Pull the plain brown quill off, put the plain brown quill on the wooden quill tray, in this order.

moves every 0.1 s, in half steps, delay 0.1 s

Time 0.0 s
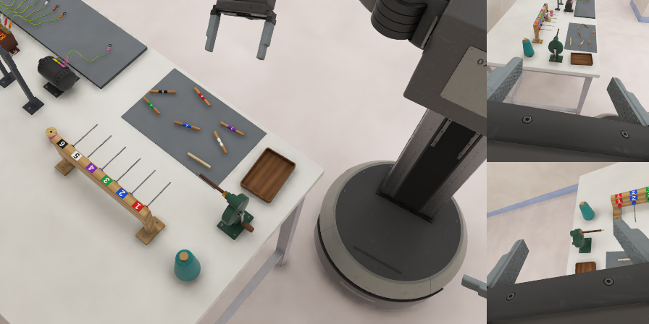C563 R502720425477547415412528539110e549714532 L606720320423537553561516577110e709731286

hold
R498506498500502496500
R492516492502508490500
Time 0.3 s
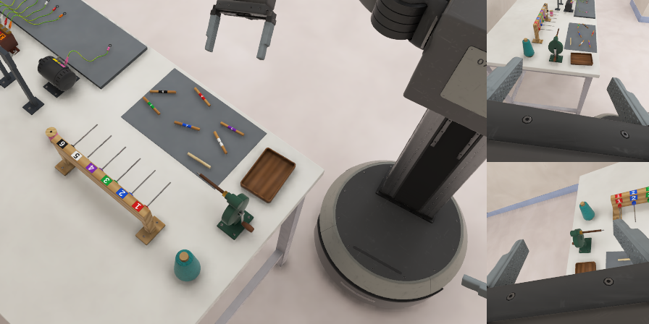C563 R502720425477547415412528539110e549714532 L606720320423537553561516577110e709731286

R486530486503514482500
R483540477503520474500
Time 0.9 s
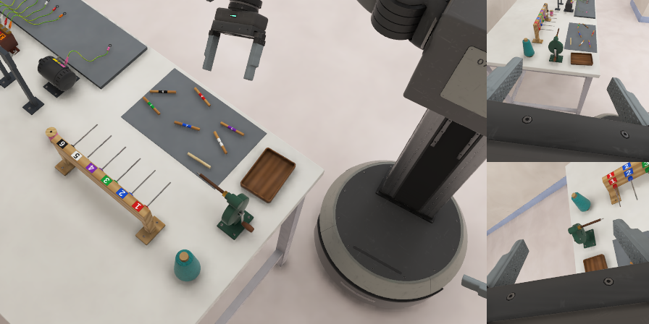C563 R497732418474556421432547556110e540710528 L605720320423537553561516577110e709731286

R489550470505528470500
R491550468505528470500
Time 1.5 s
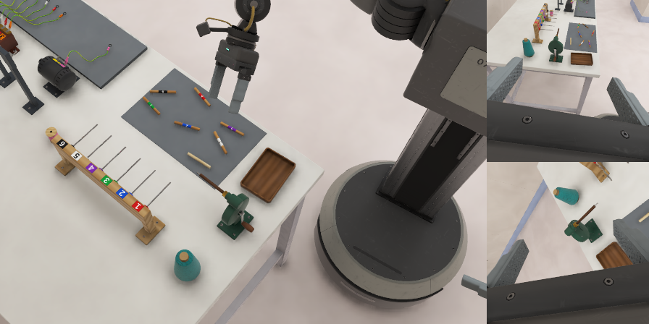C563 R495747409471567432467560573101e524706516 L606720320423537553561516577110e709731286

R497550466501532474500
R499550466501532474491
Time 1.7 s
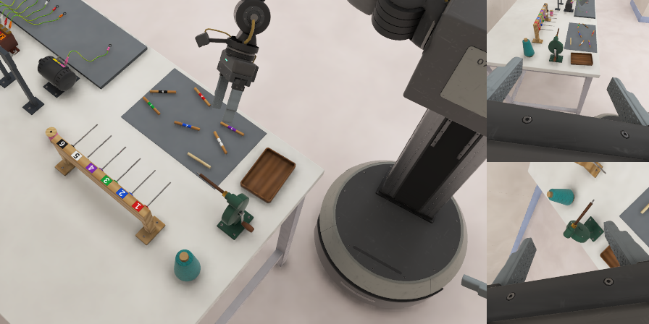C563 R495752406470570435480562576089e519705512 L606720320423537553561516577110e709731286

R497548466503534476500
R497548466503534476490
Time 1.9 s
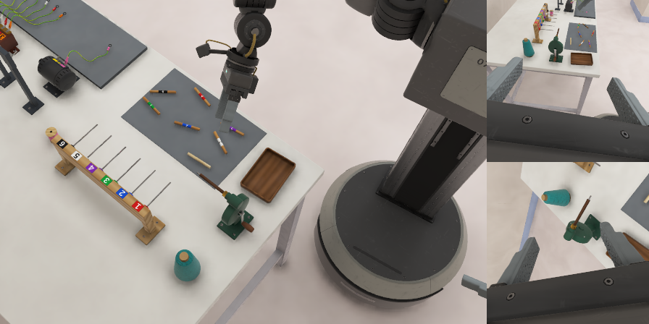C563 R495756402469573439494562578080e514705506 L606720320423537553561516577110e709731286

R499548466503534476500
R499550468501534478490
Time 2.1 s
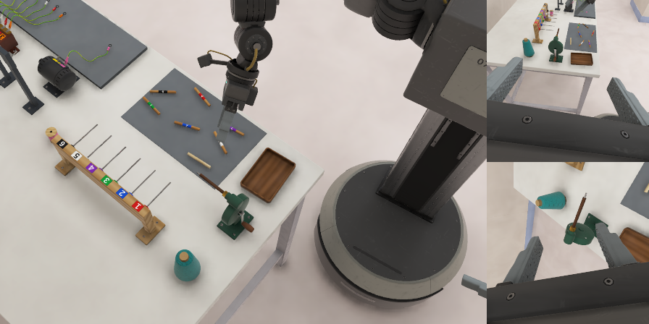C563 R495761399469576444508561579070e509705499 L605720320423537553561516577110e709731286

R497550468501536480500
R497550468503536480491
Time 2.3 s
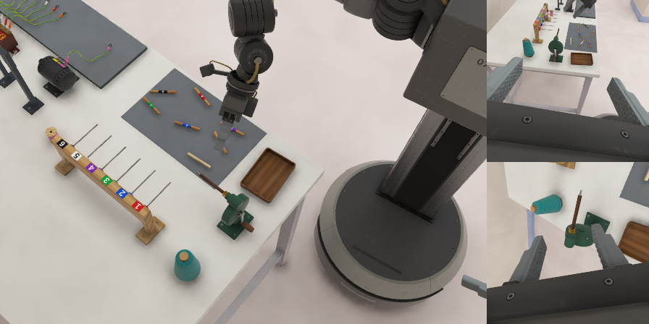C563 R494765397468578446518560578060e507706496 L605720320423537553561516577110e709731286

R495548470503536480500
R493548472501534482500
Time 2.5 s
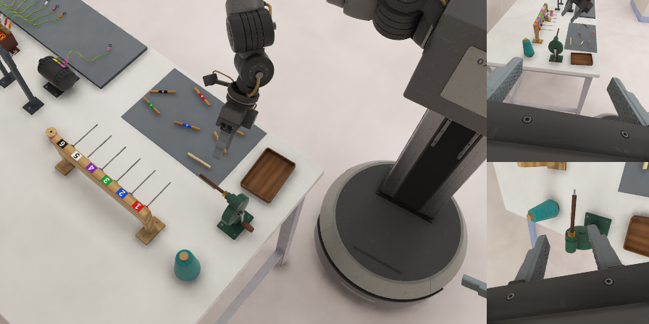C563 R494771393467582452535557574051e501708484 L606720320423537553561516577110e709731286

R493542476501530484500
R493534484500524488500
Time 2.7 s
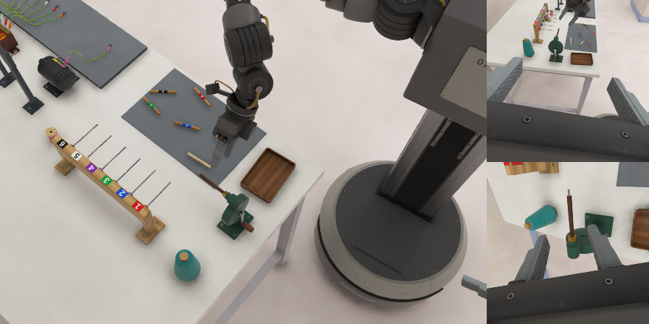C563 R493774391467583455543556571051e500708481 L605720319423537553561516577110e709731286

R494522490500518492500
R496514496500512496500
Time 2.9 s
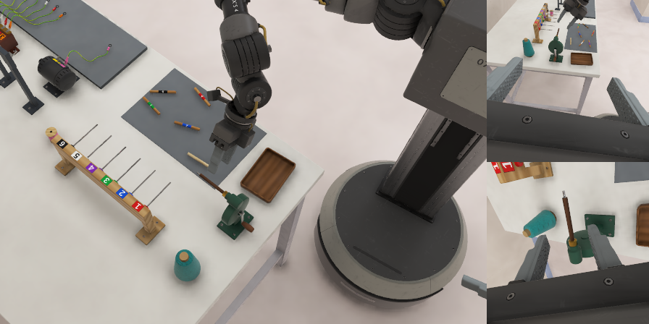C563 R493778389467585458552553567051e497710475 L605720320423537553561516577110e709731286

R498506498
hold
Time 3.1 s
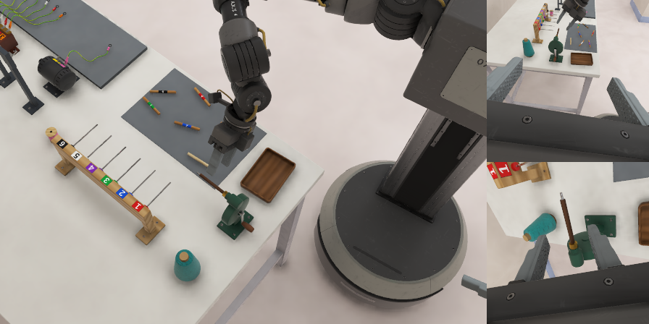C563 R492779389467585459554553565051e497710474 L606720320423537553561516577110e709731286

R500500500
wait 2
R494516492502500498485
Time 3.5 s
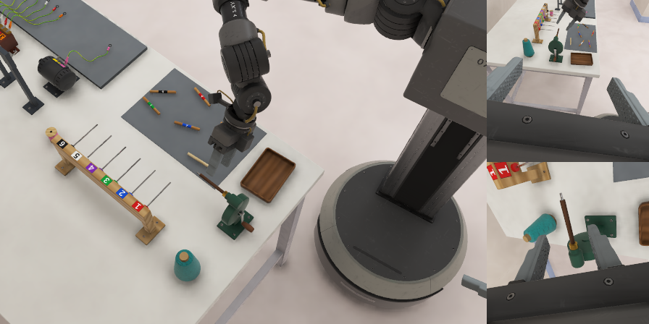C563 R492779389466585459554553566051e497710474 L606720320423537553561516577110e709731286

R489534484502500498474
R485544478
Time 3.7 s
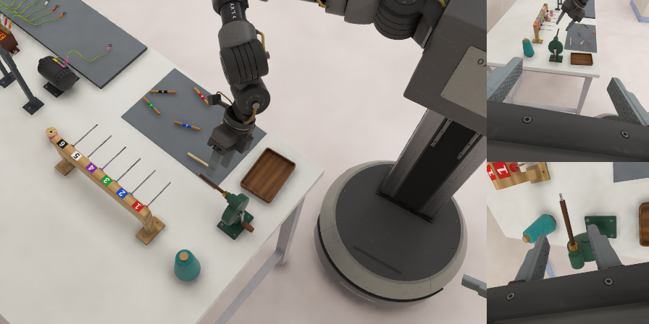C563 R492781388467585460554552566044e497711474 L606719320423537553561516577110e709731286

R485540480500500500481
R487532484
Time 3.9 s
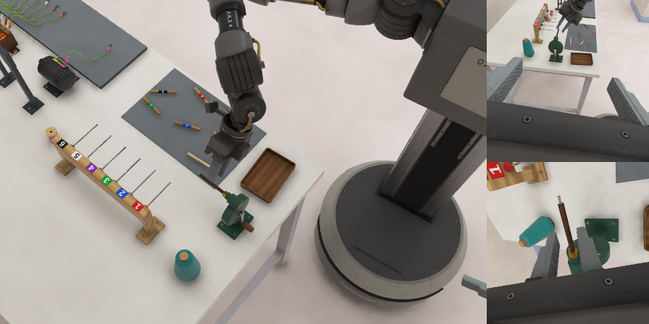C563 R490786385467586460554552566018e496713471 L605720319423537553561516577110e709731286

R490526490
R494516494
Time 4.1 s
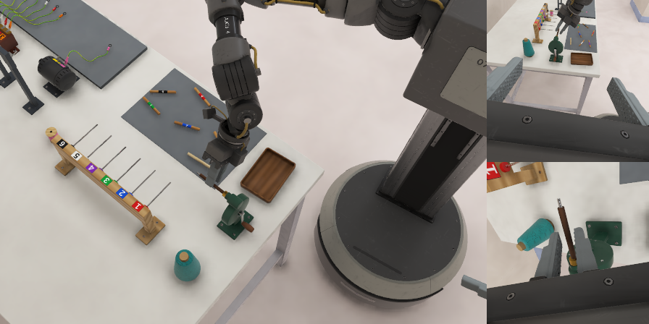C563 R489789384467586460554552566018e496714470 L605720320423537553561516577110e709731286

hold
hold
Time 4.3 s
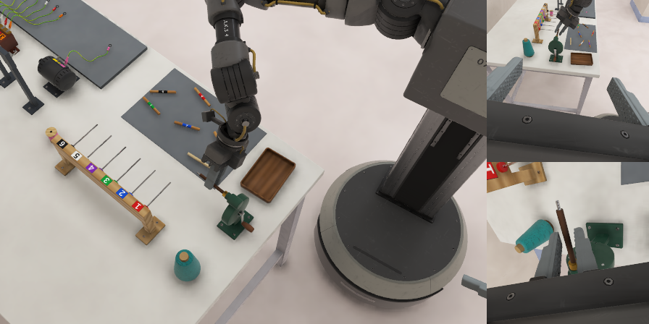C563 R488790383467586460554552566018e496715469 L606720320423537553561516577110e709731286

R500498500500502500482
hold
hold
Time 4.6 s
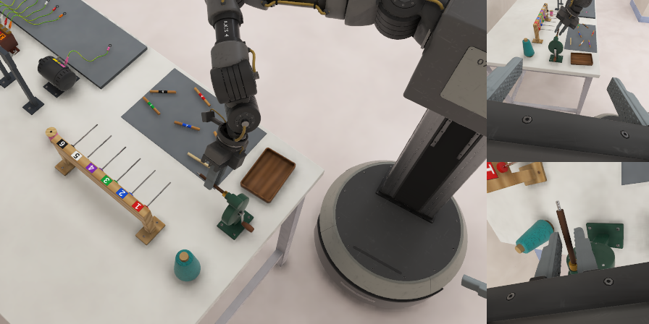C563 R488790383467586460555552566018e496715469 L605720320423537553561516577110e709731286

hold
hold
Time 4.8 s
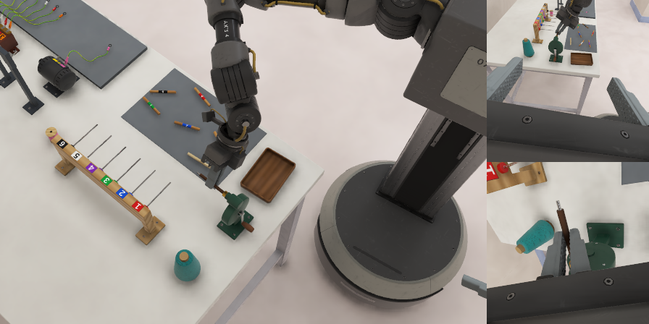C563 R488789383467586460555552566007e496715469 L606720320423537553561516577110e709731286

hold
R496500504
R490500510
R479500517
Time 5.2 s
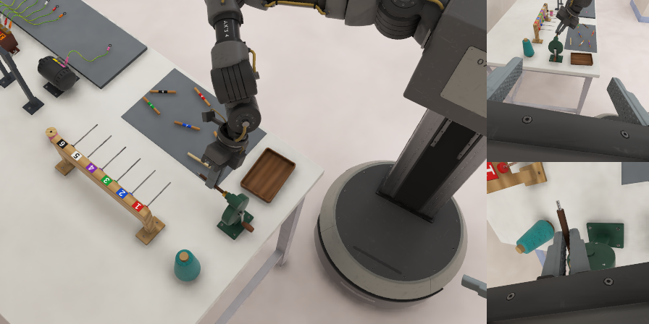C563 R488789384467586460555552566007e496715470 L606720320423537553561516577110e709731286

R471500525
R465500531
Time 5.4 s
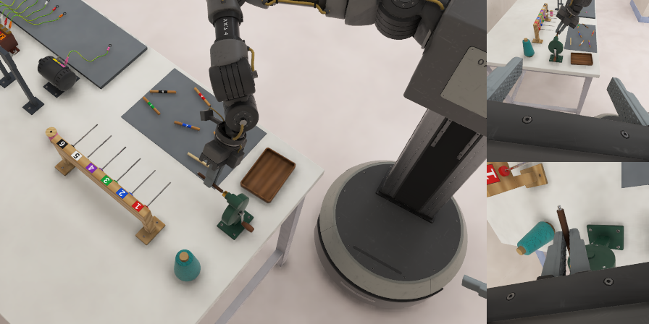C563 R486789385467586460555552566007e497714472 L606720319423537553561516577110e709731286

R459500537
R457500539500500502500
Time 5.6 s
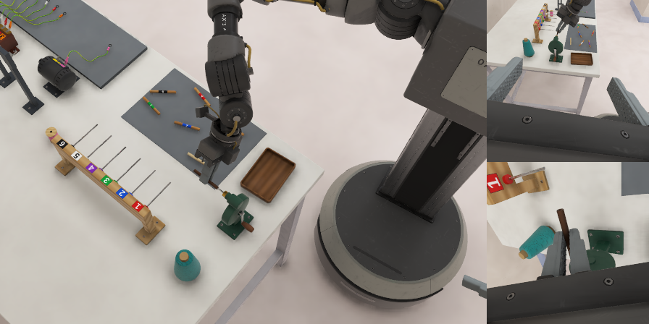C563 R483789388468586460555552566007e498713476 L606720319423537553561516577110e709731286

R457500539
R459500537
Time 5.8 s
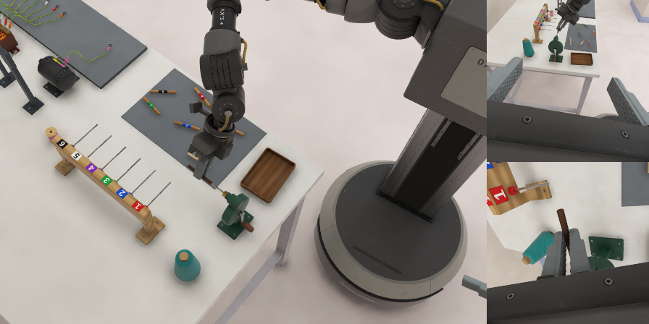C563 R480789390467586460555552566007e498713478 L606720319423537553561516577110e709731286

R461500535
R467500529
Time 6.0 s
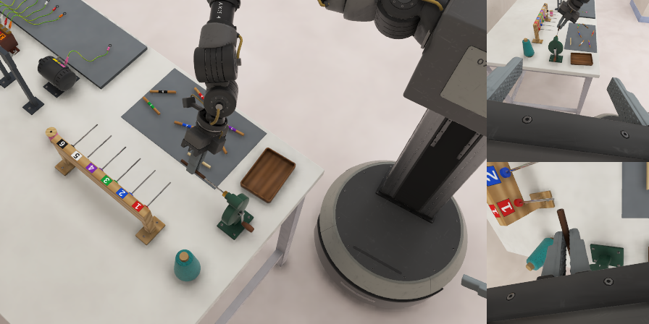C563 R476789394467585460554552566007e500712481 L605720320424537553561516577110e709731286

R473500525
R486500514
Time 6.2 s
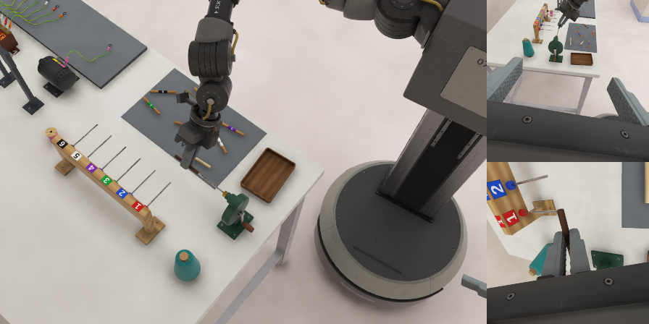C563 R472789397467585460554552566007e501711484 L605720320423537553561516577110e709731286

hold
hold
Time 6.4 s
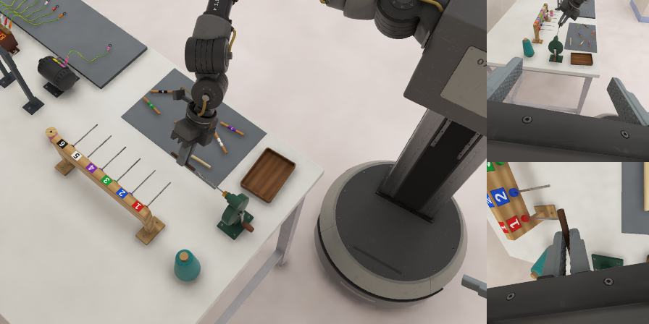C563 R470790398467585460554552566007e501711485 L606720320423537553561516577110e709731286

R500498500
hold
R512502504502496500500
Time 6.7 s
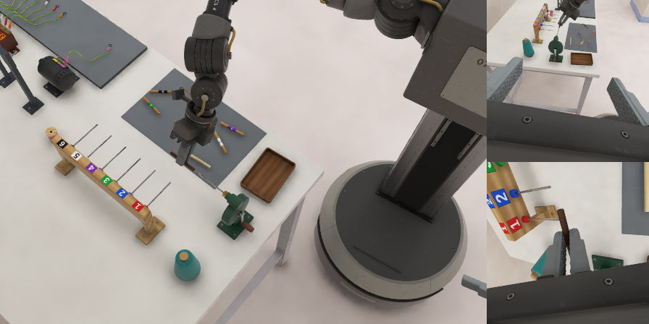C563 R470790398467585460554552566007e501711485 L606720320423537553561516577110e709731286

R534508507504490502500
R564514512508480502500
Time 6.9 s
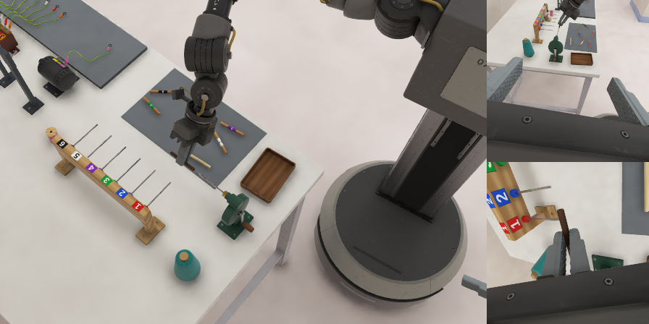C563 R471789398467586460554552566007e501711485 L606720320423537553561516577110e709731286

R590518515510472504500
R610524515512464502500
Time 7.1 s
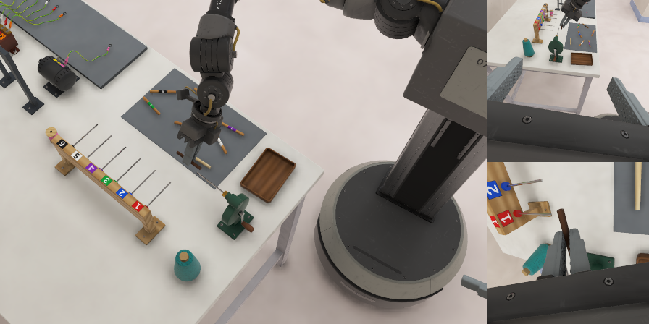C563 R478791400469586460548550572007e502710487 L605720320423537553561516577110e709731286

R616526514514462502500
R614532510514462498500
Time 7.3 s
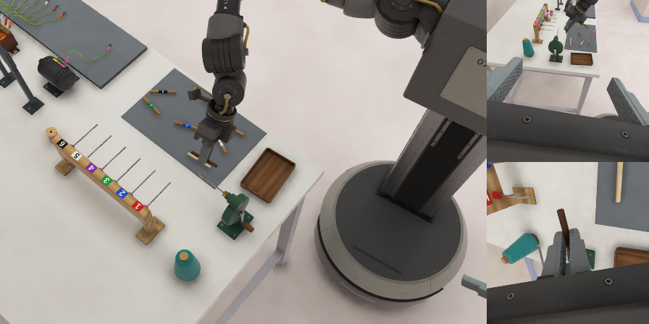C563 R486793402471587460540549577007e502710488 L606720320423537553561516577110e709731286

R612538506512462496500
R608546503512460494500
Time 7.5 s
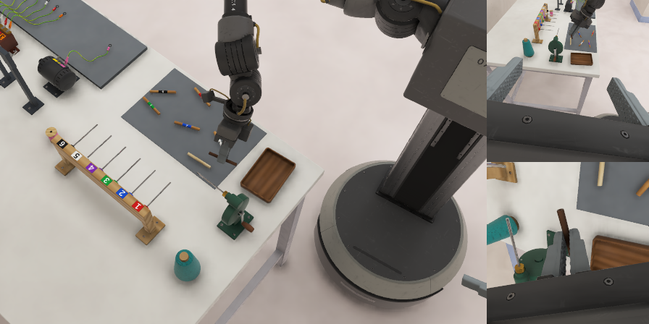C563 R497796403476589461530545584007e502711487 L606719320423537553561516577110e709731286

R604552501510460492500
R590560501510462490500e485524464
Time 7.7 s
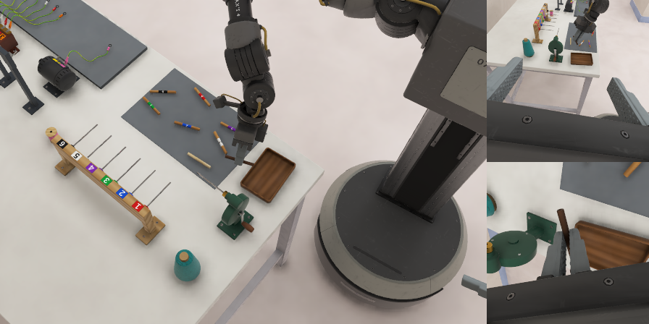C563 R510801404484591462516540590007e501714484 L606720320423537553561516577110e709731286

R574570500508464488500
R550568500506468490500
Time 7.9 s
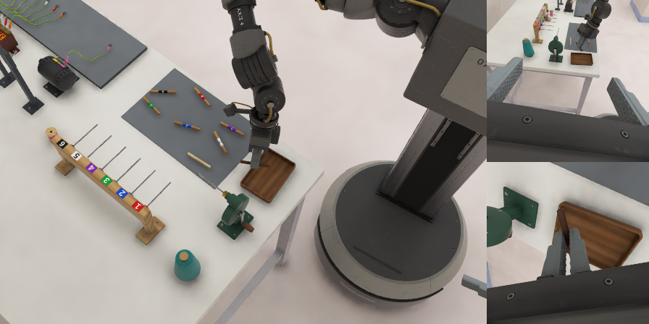C563 R519807404492593464506537593007e499716480 L606720320423537553561516577110e709731286

R532560501504474490500
R516542501502482494500
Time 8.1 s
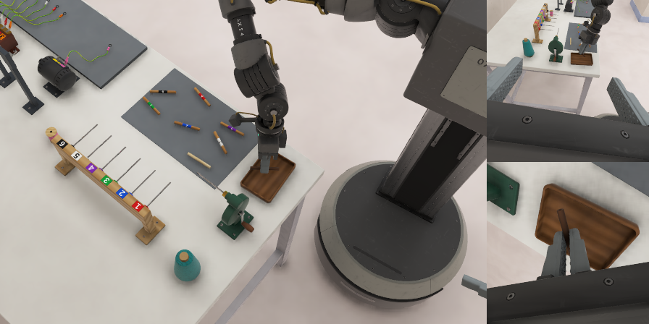C563 R523814404498594465497534594007e499719478 L606720319423537553561516577110e709731286

R508526500500490496500
R502514502500494498500
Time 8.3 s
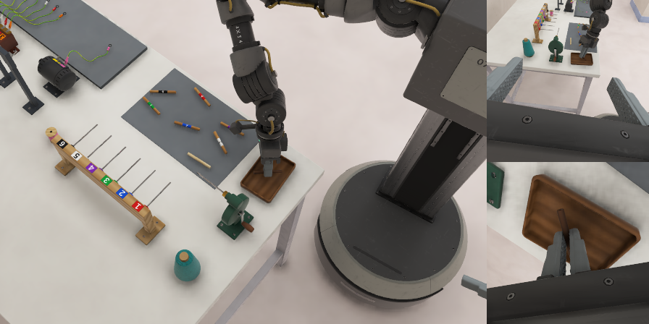C563 R524817404502594466493534594007e499720477 L605720320423537553561516577110e709731286

R500506500
hold
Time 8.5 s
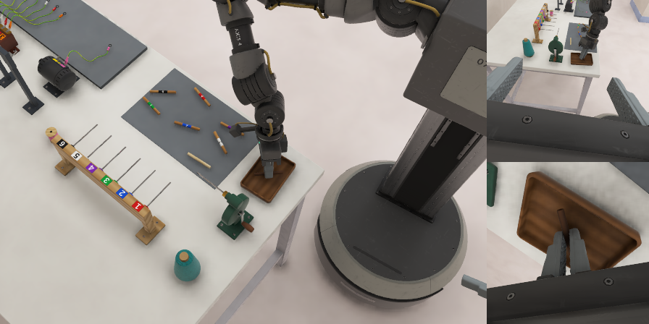C563 R525819404503594466491534594007e499721477 L606720320423537553561516577110e709731286

R500500500
hold
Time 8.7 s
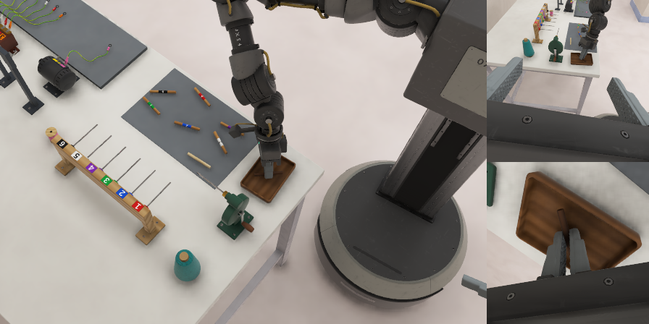C563 R525819404504594466491534594007e499721477 L605720320423537553561516577110e709731286

R500500500500500500510
R500500500500500500506
hold
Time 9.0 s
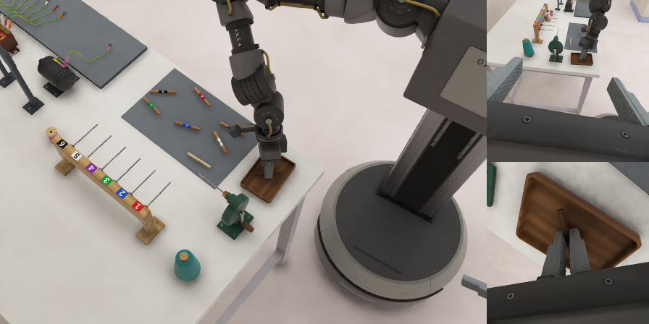C563 R525819404504594466491534594007e499721477 L606720320423537553561516577110e709731286

hold
hold
